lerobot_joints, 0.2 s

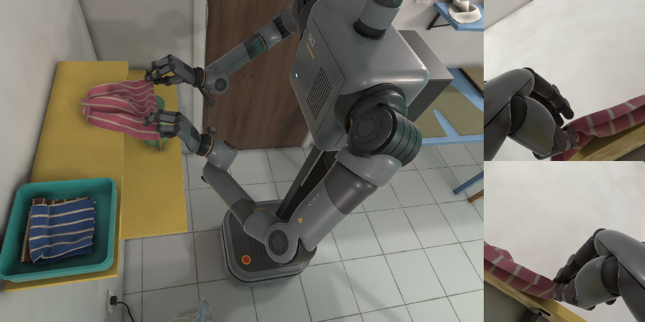R joints -13 53 -26 107 -112 -47 153, 518 -235 388, 96 9 -26, 25 3 97, 0, tips 15 39 124, 24 51 125, 6 50 125, -14 43 56. L joints 28 28 -74 88 -95 -75 125, 517 -46 392, 98 -19 -10, -10 1 -99, 16, tips 17 -31 124, 25 -63 125, 6 -63 125, -13 -40 66. Torso joints 851. Base. Camera 456 503 1026, -21 -53 -82, -97 18 14
{"right_j1.pos": -13.5, "right_j2.pos": 53.3, "right_j3.pos": -25.5, "right_j4.pos": 106.7, "right_j5.pos": -112.3, "right_j6.pos": -47.4, "right_j7.pos": 152.6, "right_grip.pos": 0, "right_thumb_x.pos": 15.2, "right_thumb_y.pos": 39.4, "right_thumb_z.pos": 124.3, "right_index_x.pos": 23.8, "right_index_y.pos": 51.2, "right_index_z.pos": 125.2, "right_middle_x.pos": 5.6, "right_middle_y.pos": 49.9, "right_middle_z.pos": 124.6, "right_ring_x.pos": -13.6, "right_ring_y.pos": 43.1, "right_ring_z.pos": 56.4, "left_j1.pos": 28.2, "left_j2.pos": 28.3, "left_j3.pos": -74.4, "left_j4.pos": 88.0, "left_j5.pos": -95.1, "left_j6.pos": -75.3, "left_j7.pos": 125.1, "left_grip.pos": 16, "left_thumb_x.pos": 17.0, "left_thumb_y.pos": -30.7, "left_thumb_z.pos": 123.7, "left_index_x.pos": 25.0, "left_index_y.pos": -63.0, "left_index_z.pos": 124.6, "left_middle_x.pos": 5.6, "left_middle_y.pos": -62.6, "left_middle_z.pos": 124.8, "left_ring_x.pos": -13.1, "left_ring_y.pos": -40.1, "left_ring_z.pos": 66.4, "t1.pos": 850.8, "forward.pos": 0.0, "left.pos": 0.0, "turn_left.pos": 0.0}

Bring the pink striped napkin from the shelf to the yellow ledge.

{"right_j1.pos": -13.5, "right_j2.pos": 53.3, "right_j3.pos": -25.5, "right_j4.pos": 106.8, "right_j5.pos": -112.3, "right_j6.pos": -47.4, "right_j7.pos": 152.6, "right_grip.pos": 0, "right_thumb_x.pos": 21.0, "right_thumb_y.pos": 72.2, "right_thumb_z.pos": 108.7, "right_index_x.pos": 21.9, "right_index_y.pos": 32.3, "right_index_z.pos": 116.5, "right_middle_x.pos": 5.6, "right_middle_y.pos": 35.4, "right_middle_z.pos": 115.9, "right_ring_x.pos": -13.5, "right_ring_y.pos": 43.2, "right_ring_z.pos": 56.4, "left_j1.pos": 27.9, "left_j2.pos": 28.1, "left_j3.pos": -74.3, "left_j4.pos": 87.6, "left_j5.pos": -95.4, "left_j6.pos": -76.2, "left_j7.pos": 124.8, "left_grip.pos": 16, "left_thumb_x.pos": 17.1, "left_thumb_y.pos": -30.7, "left_thumb_z.pos": 124.1, "left_index_x.pos": 24.5, "left_index_y.pos": -63.1, "left_index_z.pos": 125.3, "left_middle_x.pos": 5.6, "left_middle_y.pos": -62.7, "left_middle_z.pos": 124.8, "left_ring_x.pos": -13.3, "left_ring_y.pos": -40.1, "left_ring_z.pos": 66.6, "t1.pos": 850.8, "forward.pos": 0.0, "left.pos": 0.0, "turn_left.pos": 0.0}
